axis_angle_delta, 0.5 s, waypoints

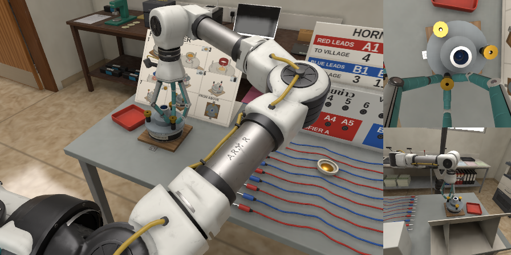R 590 -71 922, 0 0 -100, 73 -68 0, 20, tips 0 -16 198, 14 8 199, -14 9 199. Base. Camera 0 -333 1385, 75 25 -61, 32 -95 0

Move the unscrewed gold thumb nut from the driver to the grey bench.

position: -0.4 -1.4 3.6; rotation: 0.00 0.01 -1.00 8.8; gripper: 0.5; thumb: 0.0 0.9 -0.3; index: -1.3 -0.7 -0.4; middle: 1.4 -0.8 -0.5
base: 0.0 0.0 0.0
